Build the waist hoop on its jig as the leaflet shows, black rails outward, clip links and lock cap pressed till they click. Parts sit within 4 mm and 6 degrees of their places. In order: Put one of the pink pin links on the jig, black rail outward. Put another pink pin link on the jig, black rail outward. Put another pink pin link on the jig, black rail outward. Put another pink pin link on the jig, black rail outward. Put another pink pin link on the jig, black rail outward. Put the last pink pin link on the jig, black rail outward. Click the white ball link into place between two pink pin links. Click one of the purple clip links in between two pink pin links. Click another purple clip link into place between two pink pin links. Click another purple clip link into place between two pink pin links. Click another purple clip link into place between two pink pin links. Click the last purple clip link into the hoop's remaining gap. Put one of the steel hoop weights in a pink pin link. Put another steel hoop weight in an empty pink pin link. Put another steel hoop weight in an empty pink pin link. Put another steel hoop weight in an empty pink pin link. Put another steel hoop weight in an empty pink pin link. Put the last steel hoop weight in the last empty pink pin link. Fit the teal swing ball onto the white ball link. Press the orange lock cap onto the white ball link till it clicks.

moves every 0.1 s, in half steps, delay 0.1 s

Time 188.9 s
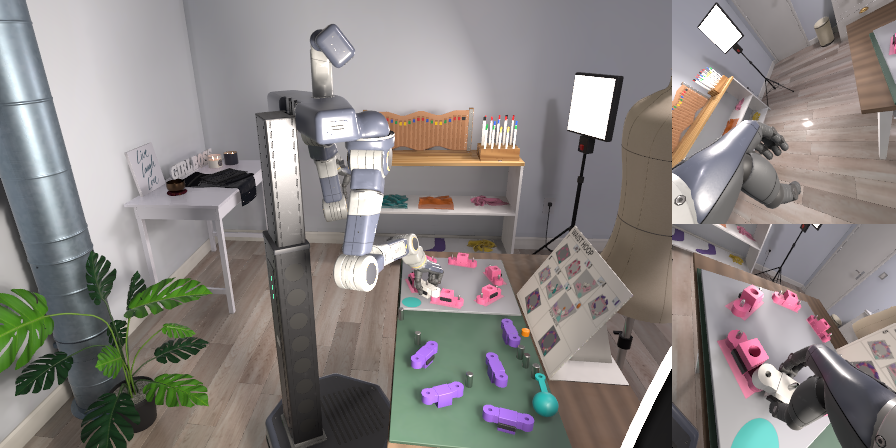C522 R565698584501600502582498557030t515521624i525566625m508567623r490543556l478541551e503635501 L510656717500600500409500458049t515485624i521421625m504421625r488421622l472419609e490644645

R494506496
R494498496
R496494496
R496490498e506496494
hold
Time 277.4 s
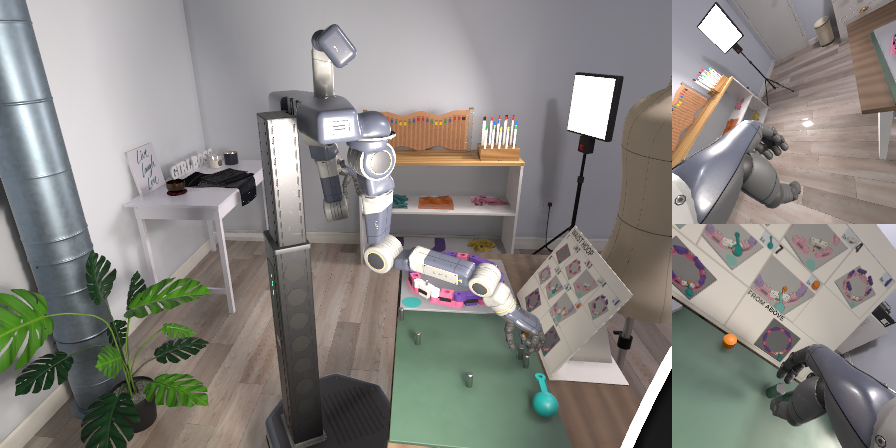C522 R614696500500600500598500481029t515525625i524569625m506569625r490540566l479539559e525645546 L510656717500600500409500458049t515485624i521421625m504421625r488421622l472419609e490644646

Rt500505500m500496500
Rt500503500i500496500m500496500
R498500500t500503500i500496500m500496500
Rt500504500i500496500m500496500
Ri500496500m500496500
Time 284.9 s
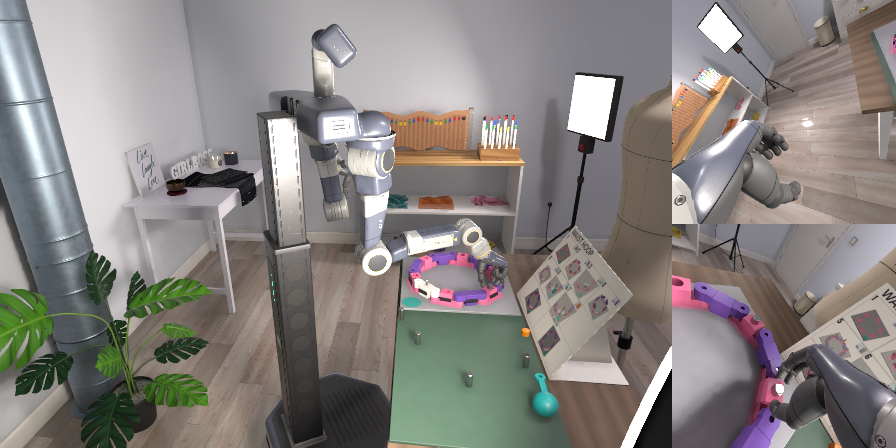C522 R616687574500600500594500534031t515522624i524569625m506569625r490541562l478540556e517645544 L510656717500600500409500458049t515485624i521421625m504421625r488421622l472419609e490644645

R498458430500512500500t500502500r500500502l500500502
R498476402500516500500r500500502
R499492388502518500500
R498500382502518500500r500500501l501500501
R498500382500518500500r500499501
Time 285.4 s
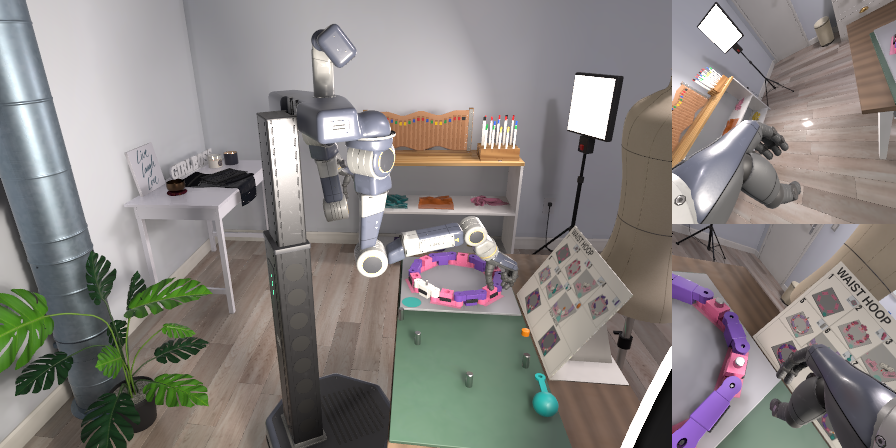C522 R615680551500600501598500521030t515524624i524569625m507569625r490541564l478540558e515645542 L510656717500600500409500458049t515485624i521421625m504421625r488421622l472419609e490644645

R498500382498518500500
R498500382500518500500r500499501l500499501
R498500382500520500500
R498498382500520500500e552496527
R497500384498518500500
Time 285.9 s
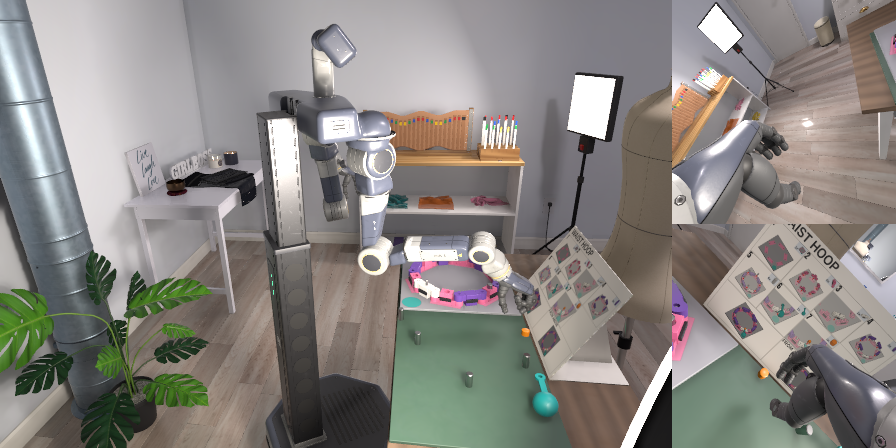C522 R615680518500600501600500504030t515524624i524569625m507569625r490540566l478539560e519645545 L510656717500600500409500458049t515485624i521421625m504421625r488421622l472419609e490644645

R499502386498518500500
R498512398500516500500
R497522420500514500500
R497530452
R497532482
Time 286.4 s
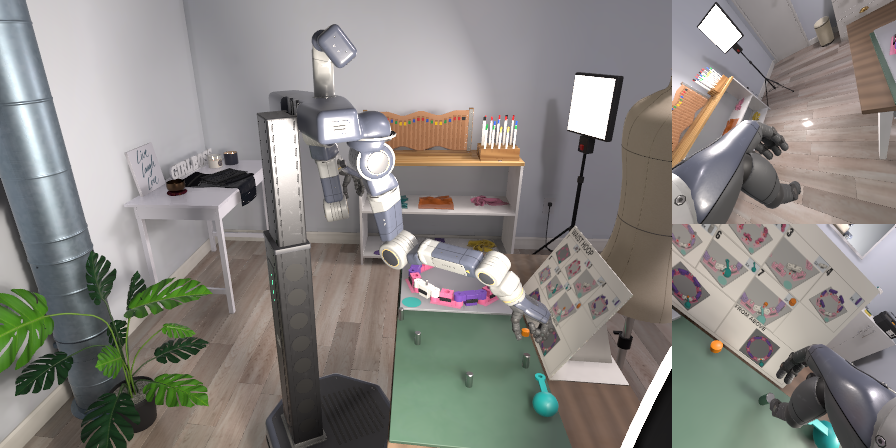C522 R615684492500600501599500489030t515524624i524569625m507569625r490540566l478539560e536642547 L510656717500600500409500458049t515485624i521421625m504421625r488421622l472419609e490644646

R498520496
R498506500498502500500
hold
hold
hold
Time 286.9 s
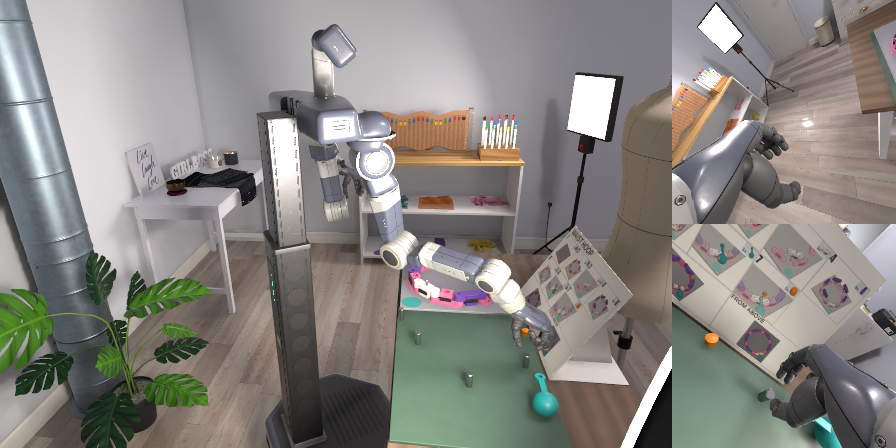C522 R615687491500600500599500488030t515524624i524569625m507569625r490540566l478539560e537642547 L510656717500600500409500458049t515485624i521421625m504421625r488421622l472419609e490644646

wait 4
R498500502
hold
hold
hold
R496508500
R496518500
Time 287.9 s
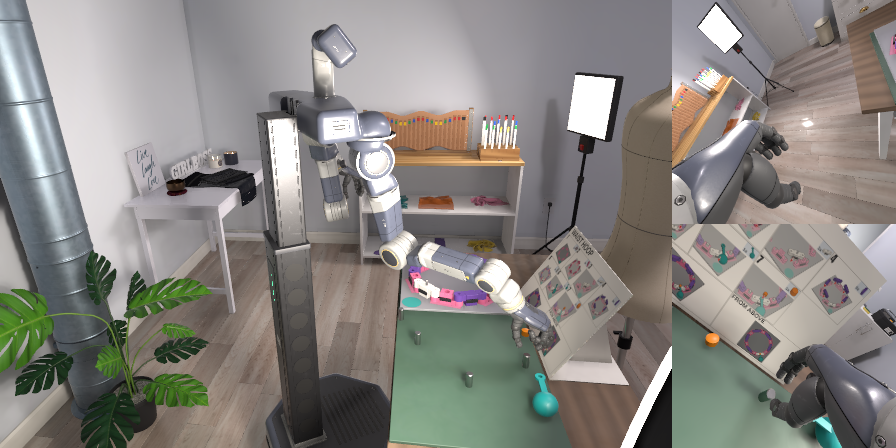C522 R615688491500600500599500488030t515524624i524569625m507569625r490540566l478539560e536642547 L510656717500600500409500458049t515485624i521421625m504421625r488421622l472419609e490644646

R496528500
R498532498
R498530500
R498520500
R498510500
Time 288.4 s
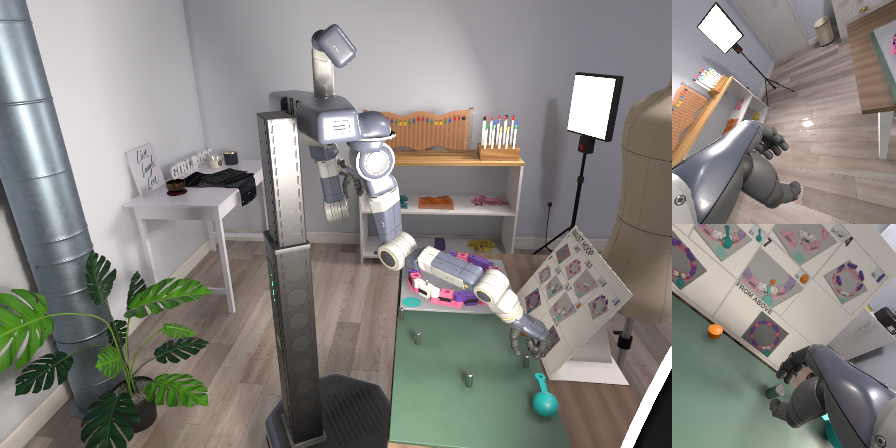C522 R614695491500600500599500488030t515524624i524569625m507569625r490540566l478539560e535643546 L510656717500600500409500458049t515485624i521421625m504421625r488421622l472419609e490644646

hold
hold
hold
R498502498t500504500i500496500m500495500
R498504498
Rt500504500i500496500m500495500
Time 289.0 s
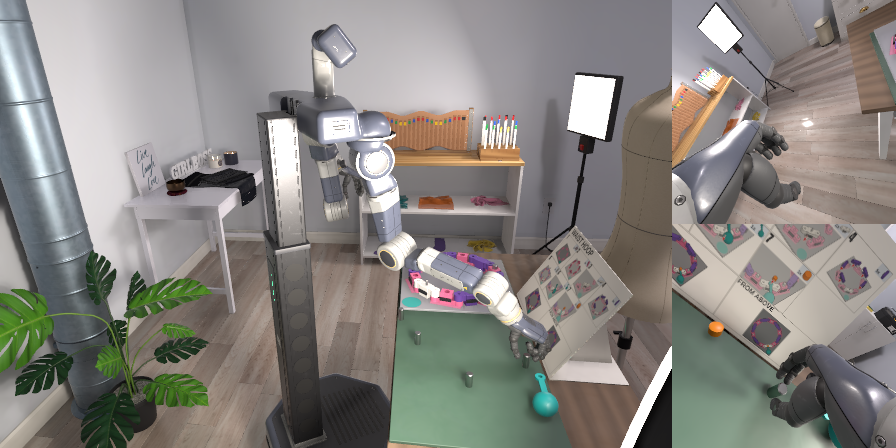C522 R614697491500600500599500488025t515526624i524567625m507566625r490540566l478539560e535643546 L510656717500600500409500458049t515485624i521421625m504421625r488421622l472419609e490644646

R500500500t500504500i499496500m500495500
Ri500496500m500495500
Rt500503500i500496500m500495500
Rt500503500i500496500m500495500
Rt500499500i500496500m499500500
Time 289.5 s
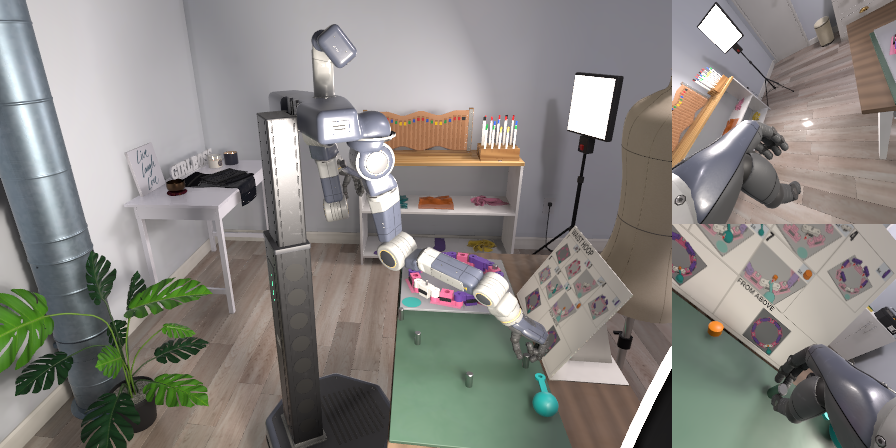C522 R614697491500600500599500488014t515531624i524561625m507560626r490540566l478539560e535643546 L510656717500600500409500458049t515485624i521421625m504421625r488421622l472419609e490644646

Ri500495500
Ri500495500m500501499
Ri500495500
Rt500504499i499499499m500498499
Rt500509498i499498499m500496499r500501498l501501498
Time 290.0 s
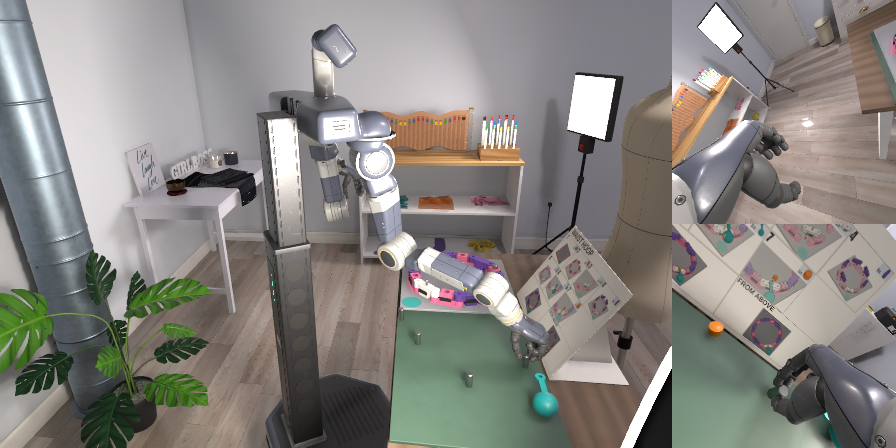C522 R614697491500600500599500488013t515529624i524554626m506560625r490540566l478539560e535643546 L510656717500600500409500458049t515485624i521421625m504421625r488421622l472419609e490644646

Rt500507499i499500499r500500497
R498494500t500508499i499497499m500496499l501500497
R498474500t500508498i499496498m500494498r500500497l501500497
R498450500500498500500r500500497
R496420506t500510497i499495498m499492497r500500497l500500498e511496509
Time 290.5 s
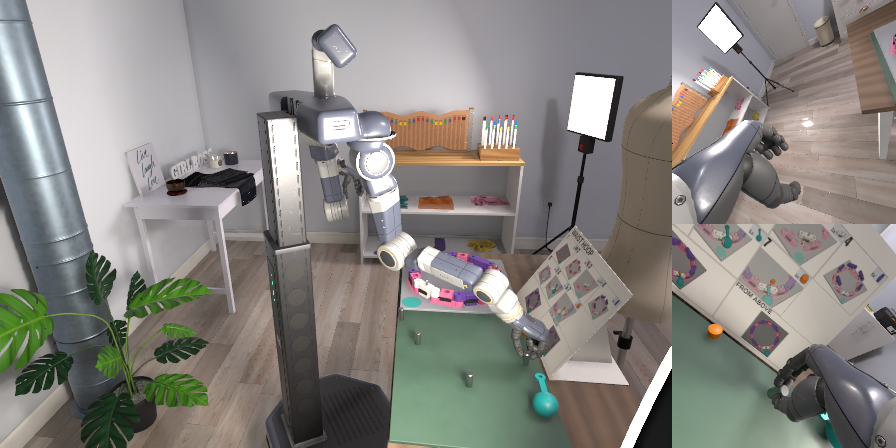C522 R614693491500600500599500488010t515532624i523554625m507559625r490540562l479539556e535643546 L510656717500600500409500458049t515485624i521421625m504421625r488421622l472419609e490644646

R491404517500496500500t501511497r500500497l500500498
R474426558500490500500t501513497i499495499m499492497l500500498
R456460597502484500500t501514496r500501497l500501498
R444484619502480500500m500491496l500501498
R442494623500478500500i499495498
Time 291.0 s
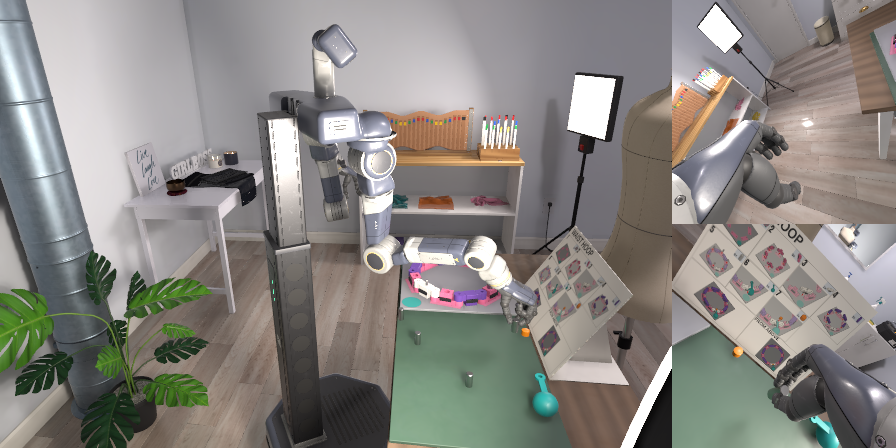C522 R608676507500600500600500497008t515533624i523554625m506559626r490540558l479540553e524645546 L510656717500600500409500458049t515485624i521421625m504421625r488421622l472419609e490644646

R444500623500478500500t500513496r500501499l500501499
R446502625502480500500
R446502625504480502500
R444500625504478502500r500501499l500501499
R444500625502478500500
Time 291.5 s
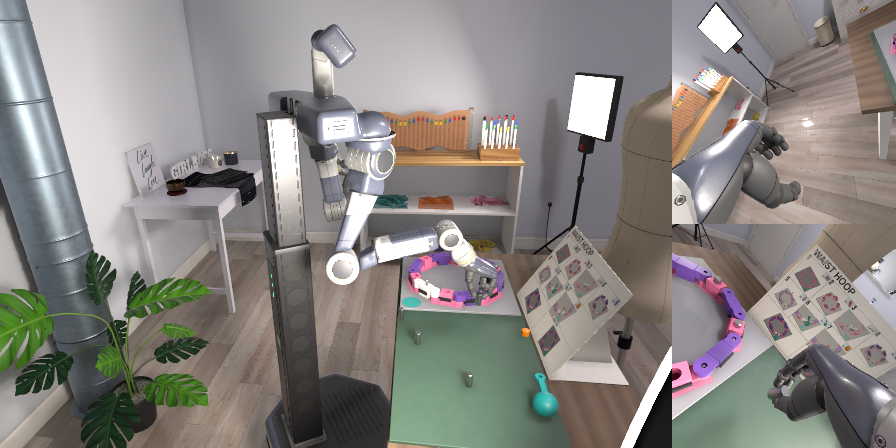C522 R593676540500600500599500517008t515533624i523553625m506559626r490542557l478541551e494641524 L510656717500600500409500458049t515485624i521421625m504421625r488421622l472419609e490644646

R444500621500478500500
R449504607502482500500
R458512590502484500500
R474524556
R488530525500496500500i499497499m500490495r499501500
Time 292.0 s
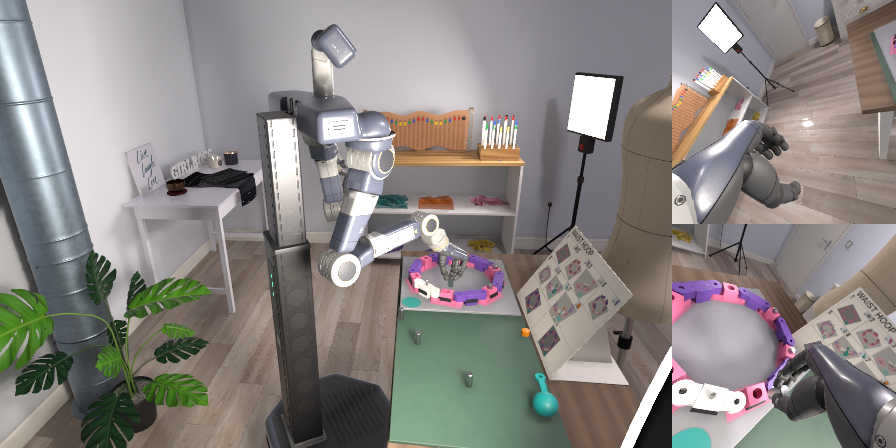C522 R581678569500600500594500534008t515533624i523553625m506559626r490542556l478542551e492638517 L510656717500600500409500458049t515485624i521421625m504421625r488421622l472419609e491644646

R494522506
R496506500502498500500
hold
hold
hold
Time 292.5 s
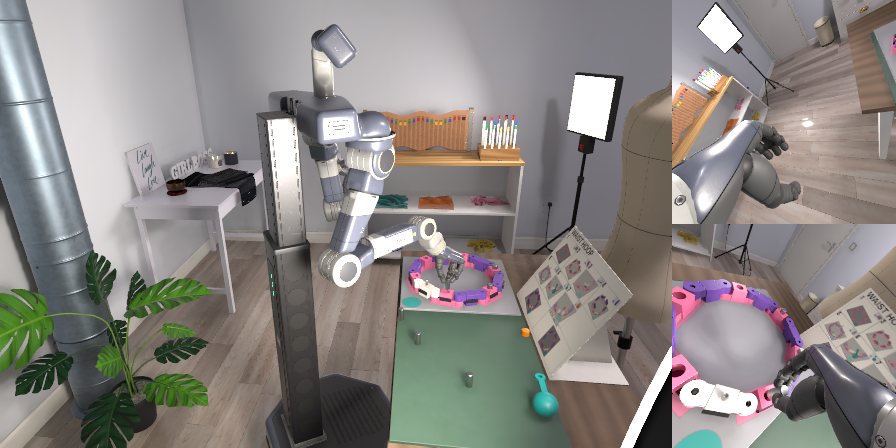C522 R580682571500600500594500535008t515533624i523554625m507559626r489543556l478542551e492638516 L510656717500600500409500458049t515485624i521421625m504421625r488421622l472419609e491644646

hold
hold
R500500496
Rt499513496i500497499
hold
R498498500
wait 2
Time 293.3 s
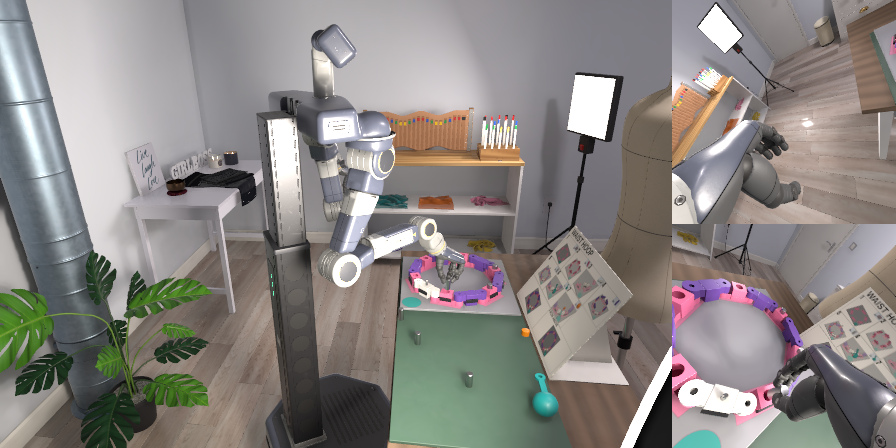C522 R580682571500600500594500535008t515533624i524553625m507559626r489543556l478542551e492638516 L510656717500600500409500458049t515485624i521421625m504421625r488421622l472419609e490644646

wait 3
R498504500498500500500
R498510500496500500500
R498512500
R498510500i499498499m499489494
R498510500
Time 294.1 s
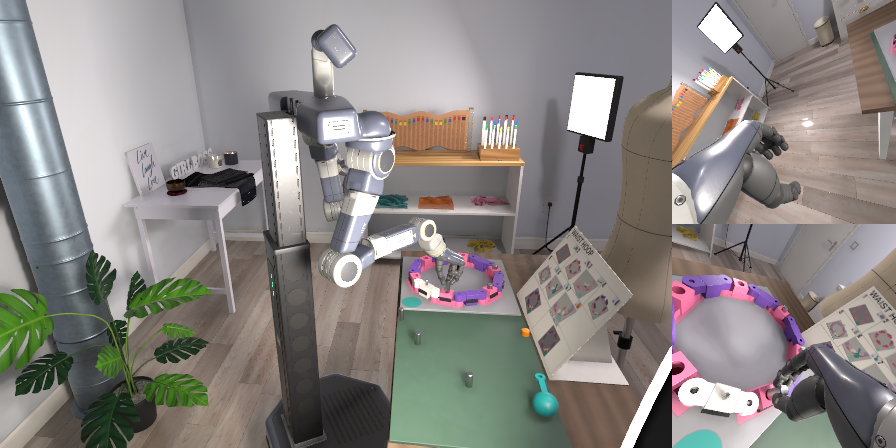C522 R580684571500600499594501535008t515533624i524553625m507559626r489543556l478542551e493639516 L510656717500600500409500458049t515485624i521421625m504421625r488421622l472419609e490644646

R498510498
hold
hold
hold
R498508498
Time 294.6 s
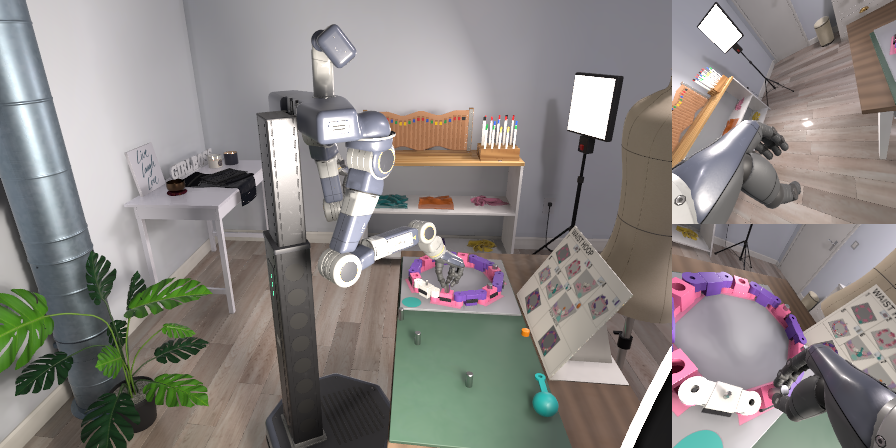C522 R580686571500600499594501535008t515533624i523554625m506559625r489543556l478542551e492638516 L510656717500600500409500458049t515485624i521421625m504421625r488421622l472419609e490644646

R498518498
R498518498
R498514500
hold
hold
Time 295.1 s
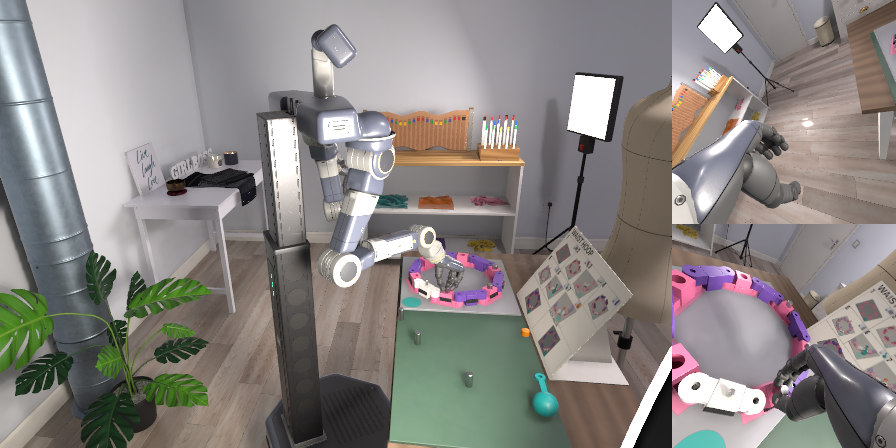C522 R580690571500600498594501535008t515533624i523554625m506559625r489543556l478542551e492638516 L510656717500600500409500458049t515485624i521421625m504421625r488421622l472419609e490644646

hold
R498502498t499507498i500499500m500494498
R500504498t500501500i500499500m500499500
Rt500498500i500501500m500501500
R498502498t500498500i500503500m500503500
Rt500497500i500505500m500504500
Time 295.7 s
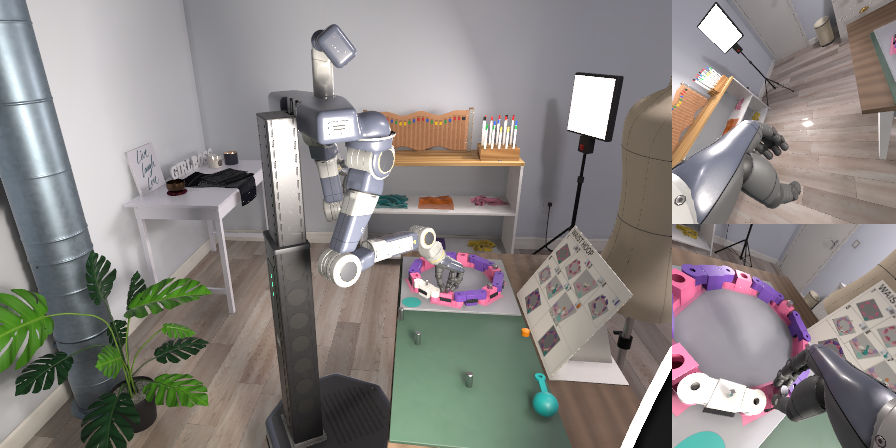C522 R580690571500600499594500535011t515531625i524554625m506560626r489543556l478542551e492638516 L510656717500600500409500458049t515485624i521421625m504421625r488421622l472419609e490644646

Rt500492500i500512500m500508500r500499502l500499501
R498498498t500490499i500511500m500509499r500500504l501497503
R498492498t500491499i500508500m500508499r500499504l500499504
R498472498t500498500m500503500r501497504l501499503
R499454488500504500500t500502501m500499501r500498504l501499505
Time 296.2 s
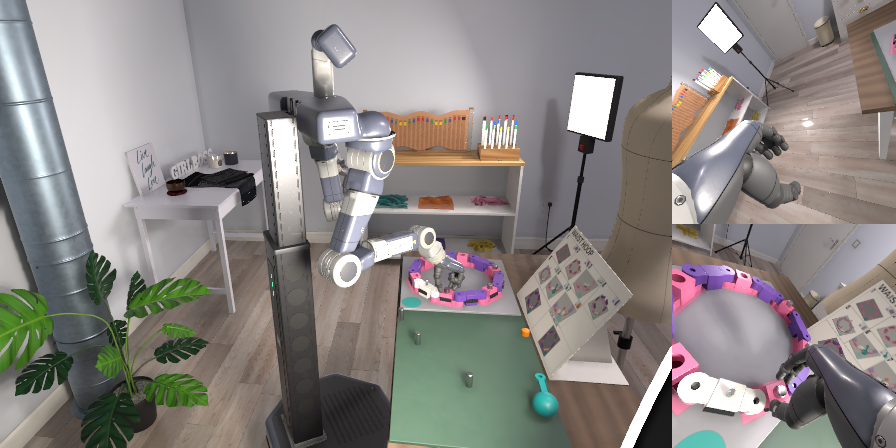C522 R580690571500600499594501535031t515522624i524567625m506570625r490542560l478540553e492638516 L510656717500600500409500458049t515485624i521421625m504421625r488421622l472419609e490644646

R495454454500518500500t500503501i500501501r500499505e481488487
R491462415500534500500t500503500l500500504e461476479
R489478385500544498500l500500502
R488494371500550500500r500500501
R488500367500552500500
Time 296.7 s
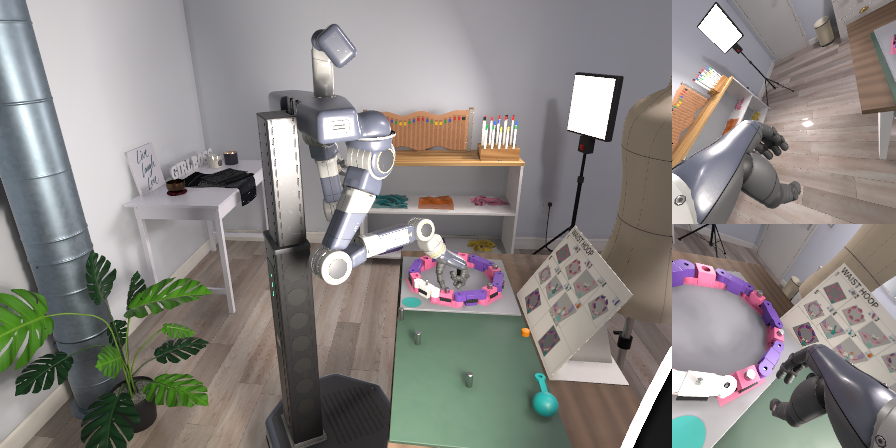C522 R579680555500600499599500513029t515525624i524569626m506569626r490540566l478539559e484634513 L510656717500600500409500458049t515485624i521421625m504421625r488421622l472419609e490644645

R488500367500552500500
R489500365500552500500
R489500365500552500500e478496525
R489500365500552500500e492504528
R489500365498552500500e508516533
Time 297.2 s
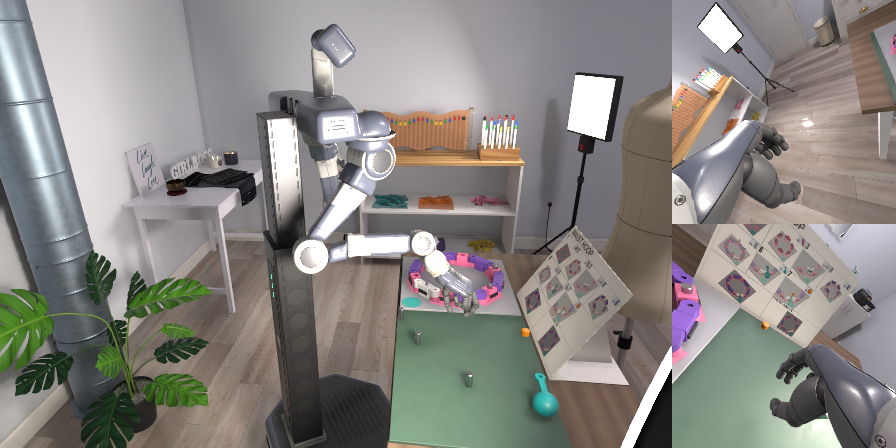C522 R576680518500600500593500464029t515525624i524569626m506569626r490540566l478539560e473629518 L510656717500600500409500458049t515485624i521421625m504421625r488421622l472419609e490644646

R489500365498552500500
R488502369500550500500
R489510385500544500500
R492520407498536500500
R496532442498522500500
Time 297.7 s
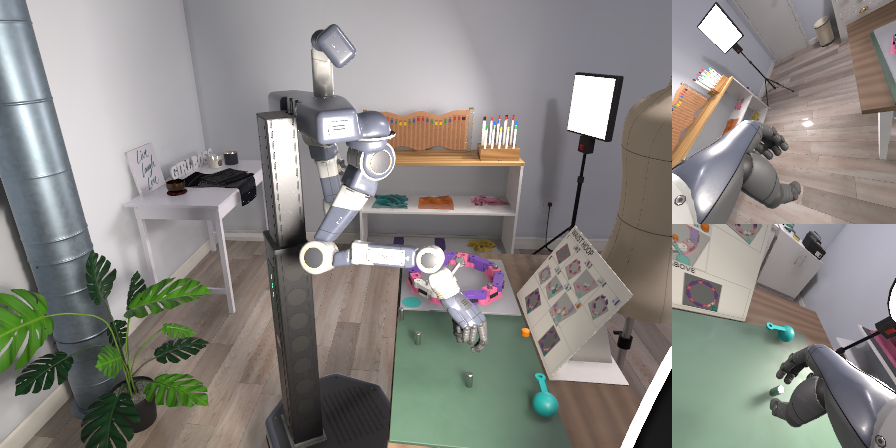C522 R572681483500600501567501426029t515525624i524569626m506569626r490540566l478539560e480636527 L510656717500600500409500458049t515485624i521421625m504421625r488421622l472419609e490644646

R500536476498510500500
R498522494
hold
hold
R500500500
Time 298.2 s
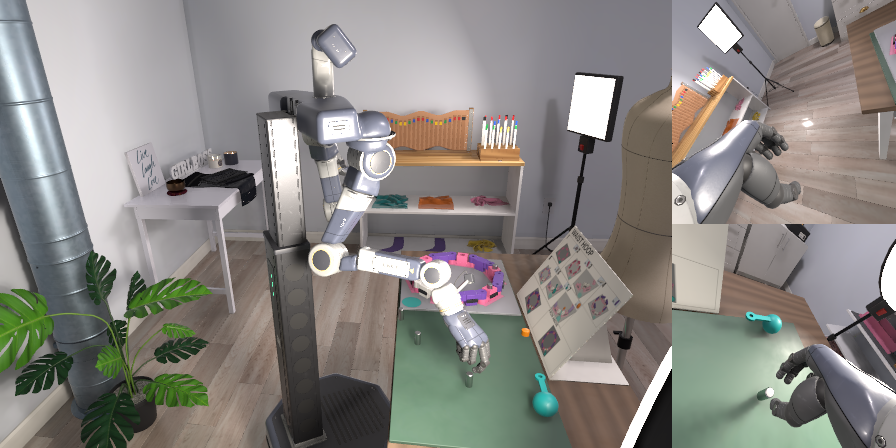C522 R572687475500600500559500419029t515525624i524569626m506569626r490540566l478539560e485638530 L510656717500600500409500458049t515485624i521421625m504421625r488421622l472419609e490644646

hold
hold
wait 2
R500510500
R502520500e496498494
R502530500e496498494
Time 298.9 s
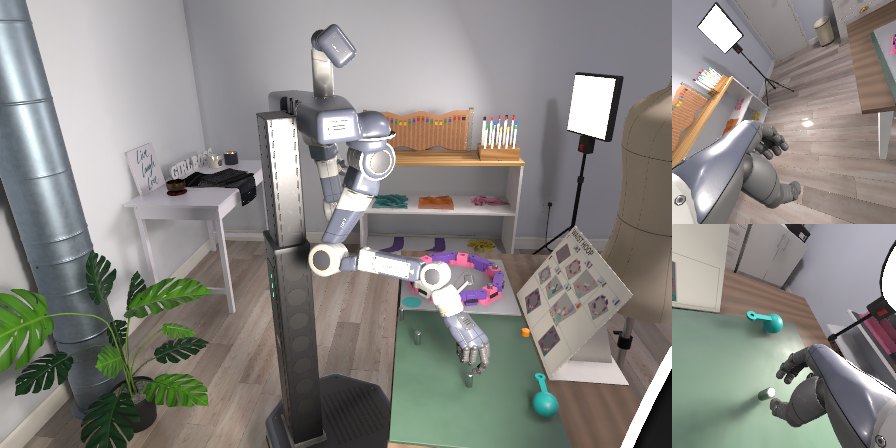C522 R572688475500600500559500419029t515525624i524569626m506569626r490540566l478539560e485639530 L510656717500600500409500458049t515485624i521421625m504421625r488421622l472419609e490644646

R500536500
R498532500
R498522500
R498510500
hold
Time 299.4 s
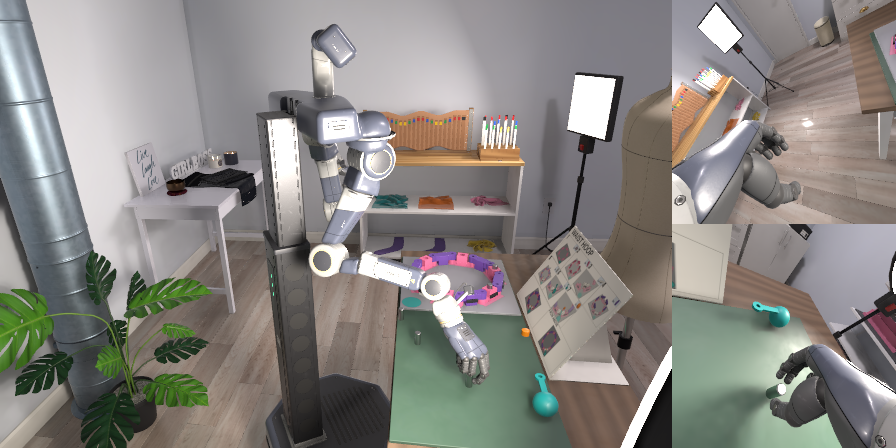C522 R572696475500600500559500419029t515525624i524569626m506569626r490540566l478539560e485638529 L510656717500600500409500458049t515485624i521421625m504421625r488421622l472419609e490644646

hold
R500504500t500504500i500493499m500494499
R500506500
Rt500504500i500494500m500495500
Rt500504500i500495500m500496500
Rt500504500i500495500m500496500
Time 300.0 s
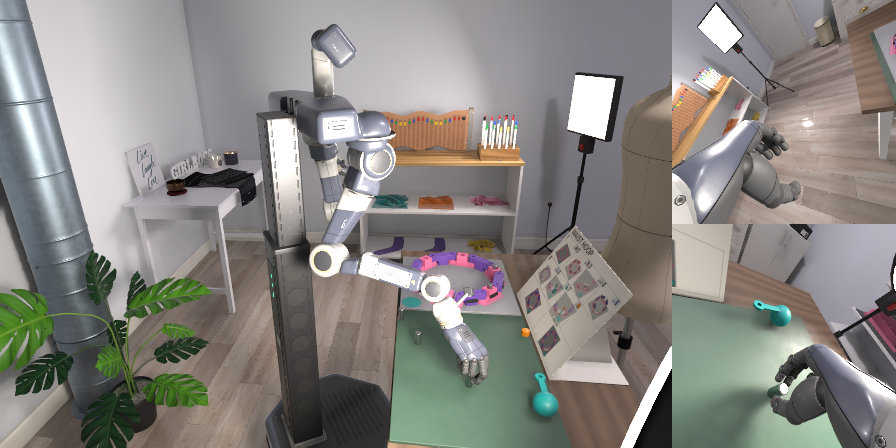C522 R573697476500600500559500419019t515529624i524562625m506563625r490540566l478539560e486639529 L510656717500600500409500458049t515485624i521421625m504421625r488421622l472419609e490644646

Rt499504500i500494500m500495500
Rt499504500i500495500m500495500
Rt500502499i499499499m500499499
Rt501508497i499498498m500498498r500500499l500500499
Rt502514496i499496498m500495497r500500497l501500497
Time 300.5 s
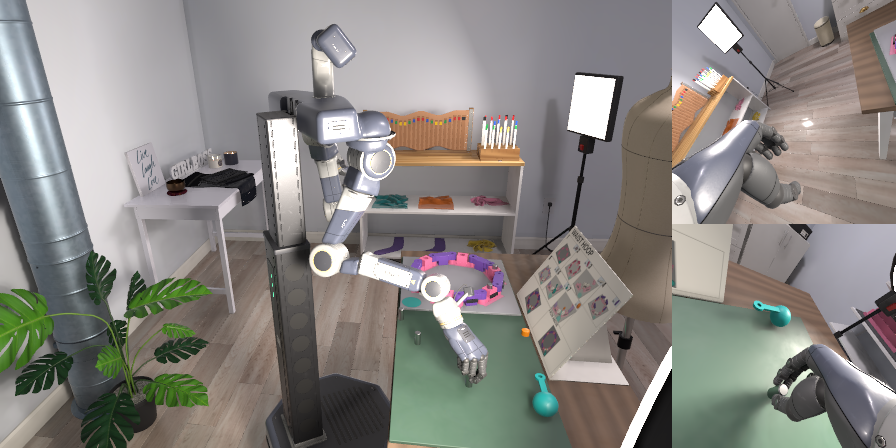C522 R573697476500600500559500419012t515531625i524556626m506559626r490540566l478539560e486639529 L510656717500600500409500458049t515485624i521421625m504421625r488421622l472419609e490644646

Rt502514496i499494498m500494497
Rt501513496i499493498m499493497r500500497l501501497
Rr500500497l501501497
hold
R498496498i498494498r500500497l500500498
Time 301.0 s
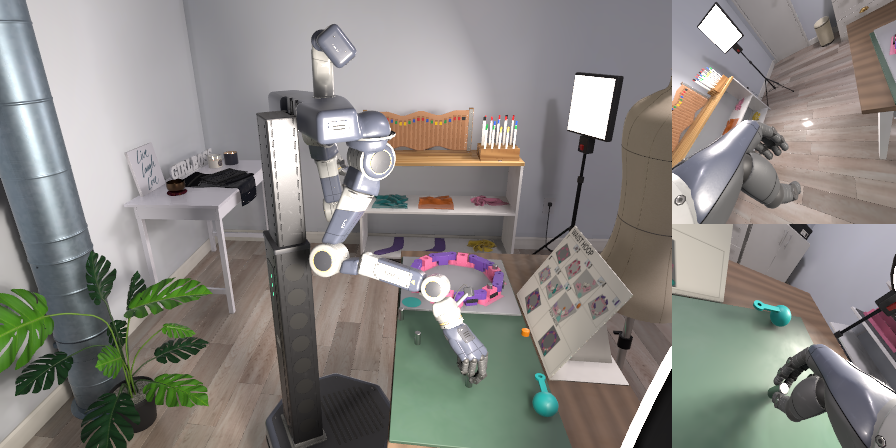C522 R573697476500600500559500419009t516534624i524556625m506560625r490540562l479540555e486639529 L510656717500600500409500458049t515485624i521421625m504421625r488421622l472419609e490644646

R498476500t500510497i498495498l500500498
R498450500t500507498i499496499m501495498r500501497l500500498
R498424504500498498500l500501498
R497408516500494500500t500508498r500501498
R492426558500486500500t500510497i498495498m500494498r500501499
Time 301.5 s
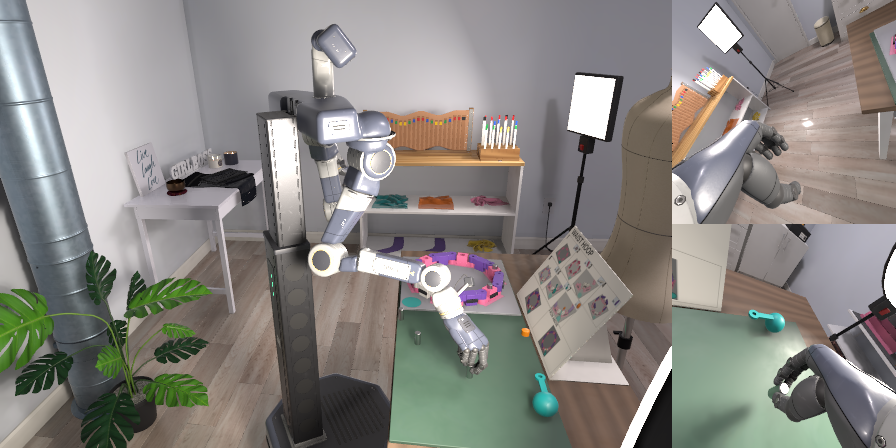C522 R573687476500600500559500419009t516534624i524556625m506560625r490541558l479540552e484638529 L510656717500600500409500458049t515485624i521421625m504421625r488421622l472419609e490644646

R488458599500476500500t501512496i498494498m499493497r500501499l500501499
R482484621502472500500t501513496r500501499e431454476
R484496629502470500500r499501499e444456474
R484500631502468500500t501512496r499501499e457462477
R486500629502468500500e471470480
